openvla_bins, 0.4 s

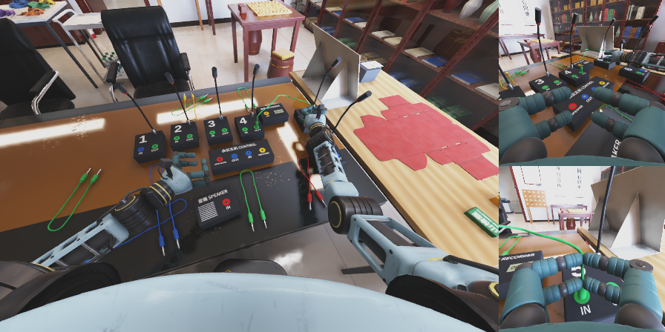R 280 -259 765, 5 -76 65, 100 1 -6, 0, tips 19 -6 110, 19 7 110, -19 8 108, -19 -7 108. L -145 -20 518, 54 -59 61, 84 45 -30, 24, tips 19 20 109, 19 -20 109, -19 -20 109, -19 20 109. Base. Head 2 56. Camera 581, 0 -56 -83

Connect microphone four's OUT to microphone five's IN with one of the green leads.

128 128 129 128 128 128 52 128 115 130 128 142 130 128 141 130 128 114 130 128 128 129 128 128 128 56 128 128 128 128 128 128 128 128 128 128 128 128 128 128 128 128 128
